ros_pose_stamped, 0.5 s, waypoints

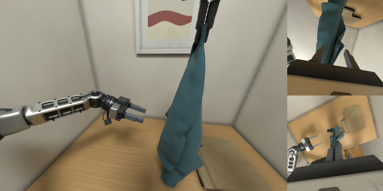R 423 -84 583, 25 -5 -97, -18 -98 0, 3. L 470 73 308, 0 -96 -29, 100 1 0, 60. Base. Head 9 23. Camera 131 14 544, 91 14 -39, 15 -99 0
right_pose: {position: {x: 0.4228, y: -0.0842, z: 0.5835}, orientation: {x: 0.988, y: -0.089, z: 0.128, w: 0.012}}
right_gripper: {position: 0.0032}
left_pose: {position: {x: 0.4697, y: 0.0728, z: 0.3083}, orientation: {x: 0.567, y: 0.570, z: -0.419, w: 0.421}}
left_gripper: {position: 0.0599}
base: {forward: 0.0000, left: 0.0000, turn_left: 0.000}
head: {pan: 0.151, tilt: 0.402}

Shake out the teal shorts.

right_pose: {position: {x: 0.4228, y: -0.0845, z: 0.5840}, orientation: {x: 0.988, y: -0.089, z: 0.129, w: 0.012}}
right_gripper: {position: 0.0000}
left_pose: {position: {x: 0.5134, y: 0.0243, z: 0.3253}, orientation: {x: 0.650, y: 0.521, z: -0.430, w: 0.348}}
